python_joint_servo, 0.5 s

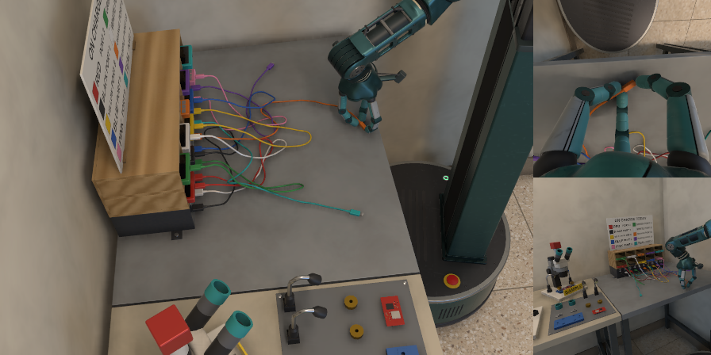R joints -35 -8 79 -19 -105 -36, 224 73 17, -6 6 -100, 33 94 3, 19, tips 0 -11 153, 28 16 152, -9 5 153. Torso joints 835. Base. Camera 245 1081 1058, 13 -61 -78, -99 -14 -6
arm.servo_j([-0.610, -0.144, 1.385, -0.328, -1.826, -0.636])
arm.gripper.move(0.019)
arm.move_thumb(0.000, -0.011, 0.153)
arm.move_index(0.028, 0.016, 0.152)
arm.move_middle(-0.009, 0.005, 0.153)
torso.move(0.835)
base.move(0.000, 0.000, 0.000)

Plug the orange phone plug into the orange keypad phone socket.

arm.servo_j([-0.482, -0.159, 1.475, -0.299, -1.862, -0.820])
arm.gripper.move(0.017)
arm.move_thumb(0.000, -0.007, 0.154)
arm.move_index(0.029, 0.017, 0.153)
arm.move_middle(-0.007, 0.004, 0.154)
